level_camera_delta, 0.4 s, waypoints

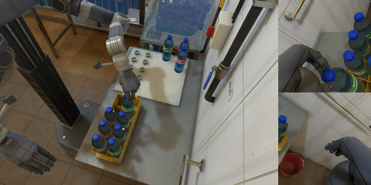R -346 638 181, 0 100 0, 92 0 -40, 96, tips 15 -12 123, 21 106 124, 4 106 125, -13 107 122, -28 104 102. L -58 728 478, -1 100 0, -48 0 88, 21, tips 18 -28 124, 23 -66 126, 6 -62 125, -10 -43 56, -22 -42 51. Base. Camera 995, -1 83 56, 100 1 0

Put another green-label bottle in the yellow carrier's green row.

R500500500500500500500 L500548500500500500485t501469488i498520493m500512494r500500500l500500500 B500500500
